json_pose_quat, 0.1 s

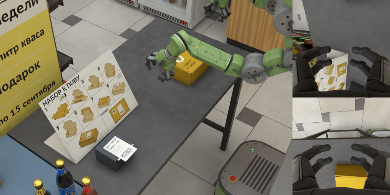R 586 -273 130, 9 0 -100, -100 0 -9, 46, tips 18 -31 130, 18 31 131, -18 31 131, -18 -31 131. L 556 321 161, 48 0 -88, -88 0 -48, 46, tips 18 31 131, 18 -31 130, -18 -31 131, -18 31 131. Base. Camera -211 1406 1298, 43 -57 -70, -80 -61 0
{"right": {"position": [0.586, -0.273, 0.130], "rotation": [0.029, -0.705, 0.708, -0.032], "gripper": 0.046, "thumb": [0.018, -0.031, 0.130], "index": [0.018, 0.031, 0.131], "middle": [-0.018, 0.031, 0.131], "ring": [-0.018, -0.031, 0.131]}, "left": {"position": [0.556, 0.321, 0.161], "rotation": [0.175, -0.686, 0.684, -0.174], "gripper": 0.046, "thumb": [0.018, 0.031, 0.131], "index": [0.018, -0.031, 0.130], "middle": [-0.018, -0.031, 0.131], "ring": [-0.018, 0.031, 0.131]}, "base": [0.000, 0.000, 0.000]}

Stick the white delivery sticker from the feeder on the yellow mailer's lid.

{"right": {"position": [0.585, -0.273, 0.130], "middle": [-0.018, 0.032, 0.131], "ring": [-0.018, -0.030, 0.130]}, "left": {"position": [0.543, 0.350, 0.162], "rotation": [0.178, -0.685, 0.683, -0.178], "thumb": [0.018, 0.031, 0.130]}}
